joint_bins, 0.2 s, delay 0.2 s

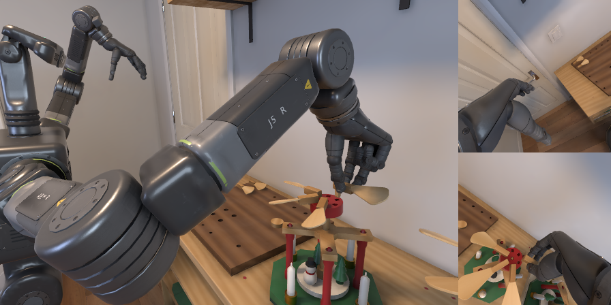R joints 122 74 -87 77 88 -84 4, 497 -520 255, 0 0 -100, 100 -1 0, 7, tips 16 34 124, 24 56 126, 6 57 125, -10 43 56, -22 42 51. L joints 152 57 -81 95 105 -115 42, 329 303 452, 0 0 -100, -100 0 0, 96, tips 15 12 123, 21 -106 124, 4 -106 125, -13 -107 122, -28 -104 102. Torso joints 248. Base. Camera 113 -785 437, 49 83 -27, 86 -52 -4

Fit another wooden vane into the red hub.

127 128 128 126 130 127 130 0 128 128 128 128 128 128 128 128 128 128 128 128 128 128 128 128 128 128 128 128 128 128 255 128 128 128 128 128 128 128 128 128 128 128 128 128 128 128 128 128 128 128
